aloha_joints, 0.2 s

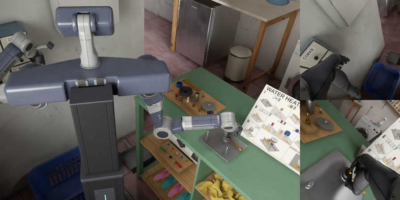R joints 83 21 24 84 22 -83 -55, 92 -648 30, 0 1 -100, 63 -78 -1, 3, tips 17 33 106, 18 59 108, 7 43 71, -10 40 63, -21 39 56. L joints 72 83 -55 125 76 -98 45, 402 259 339, 0 0 -100, -100 0 0, 96, tips 15 12 123, 21 -106 124, 4 -106 125, -13 -107 122, -28 -102 104. Torso joints 657. Base. Camera -824 -51 1102, 76 -15 -64, -17 -98 2
[1.249, 1.453, -0.960, 2.176, 1.320, -1.713, 0.781, 1.00, 0.015, 0.012, 0.123, 0.021, -0.106, 0.124, 0.004, -0.106, 0.125, -0.013, -0.107, 0.122, -0.028, -0.102, 0.104, 1.448, 0.364, 0.424, 1.473, 0.378, -1.442, -0.960, 0.03, 0.017, 0.033, 0.106, 0.018, 0.059, 0.108, 0.007, 0.043, 0.071, -0.010, 0.040, 0.063, -0.021, 0.039, 0.056, 0.657, 0.000, 0.000, 0.000]

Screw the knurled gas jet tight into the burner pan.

[1.250, 1.452, -0.959, 2.177, 1.320, -1.713, 0.780, 1.00, 0.015, 0.012, 0.123, 0.021, -0.106, 0.124, 0.004, -0.106, 0.125, -0.013, -0.107, 0.122, -0.028, -0.104, 0.102, 1.295, 0.245, 0.442, 1.615, 0.148, -1.250, -0.415, 0.00, 0.018, 0.039, 0.104, 0.019, 0.053, 0.105, 0.007, 0.043, 0.068, -0.010, 0.040, 0.061, -0.020, 0.039, 0.055, 0.657, 0.000, 0.000, 0.000]
